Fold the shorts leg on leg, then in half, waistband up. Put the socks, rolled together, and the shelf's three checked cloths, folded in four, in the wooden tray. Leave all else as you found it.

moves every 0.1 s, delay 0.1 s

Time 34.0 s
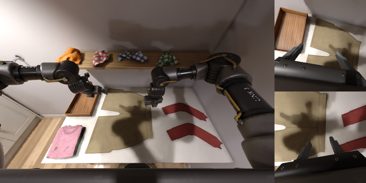C548 R527642343498599514598500518061e585552330 L433626360501587550600500497110e377545309 E500548

Re501504500 L500515500e500515500
Re501505499 L500517500e500517500
Re501505499 L500518500e500518500
Re501504499 L500518500e500519500
Re501505499 L500520500e500520500
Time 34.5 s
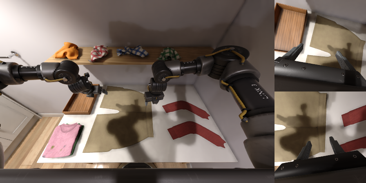C548 R527633343498599514598500518061e586545329 L433626360501587550600500497110e377545309 E500548

Re501505499 L500522499e500521500
Re501504498 L500521499e500519500
Re501505498 L500521500e500520500
Re501506498 L501520500e500521500
Re501505498 L501518500e500519500
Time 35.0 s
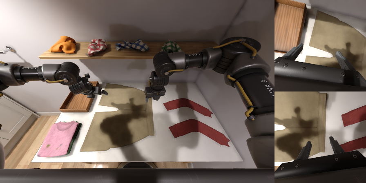C548 R527623343498599514598500517061e586538328 L433628360501587550600500497110e377546309 E500548

Re501505498 L500517500e500517500
Re501505497 L500516500e500516500
Re501506497 L500518500e500519500
Re501506497 L500519500e500520500
Re500506497 L500519500e500519500
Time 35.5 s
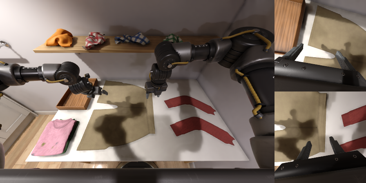C548 R527614343498599514598500517061e587531327 L433628360501587550600500497110e377545309 E500548

Re500506496 L500518500e500518500
Re501506496 L500518500e500519500
Re501506496 L500516500e500518500
Re500506496 L500515499e500516499
R500501500e500506496 L500513499e500514500
